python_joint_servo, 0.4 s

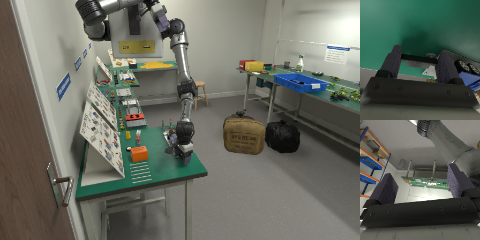R joints 103 -10 -64 122 89 -92 32, 207 166 647, 16 43 -89, -95 -16 -25, 94. L joints 25 10 -17 55 20 -85 129, 515 244 35, -13 -5 -99, -84 -52 14, 65. Torso joints 566. Base. Camera 1505 200 674, -92 3 -40, 4 100 -1
right.servo_j([1.791, -0.174, -1.117, 2.130, 1.547, -1.599, 0.553])
right.gripper.move(0.094)
left.servo_j([0.444, 0.169, -0.289, 0.964, 0.350, -1.487, 2.256])
left.gripper.move(0.065)
torso.move(0.566)
base.move(0.000, 0.000, 0.000)

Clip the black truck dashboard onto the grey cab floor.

left.servo_j([0.313, 0.317, -0.401, 1.445, 0.425, -1.623, 2.028])
left.gripper.move(0.055)
